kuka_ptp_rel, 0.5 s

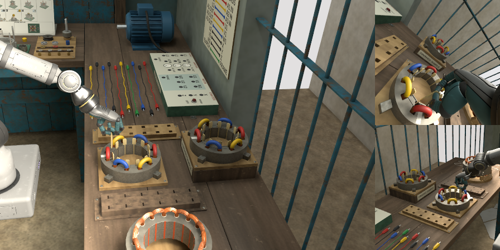R joints 27 -21 32 135 -16 26 39, 421 16 918, 8 -3 -100, 94 -33 8, 0, tips 15 32 90, 16 44 91, 5 38 52. Torso joints 429. Base. Camera 373 -1055 1637, 22 82 -53, 97 -21 7

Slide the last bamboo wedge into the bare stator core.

PTP_REL {A1 4.51, A2 0.31, A3 5.11, A4 2.75, A5 -3.26, A6 -4.18, A7 7.12}
GRIP(0.1)
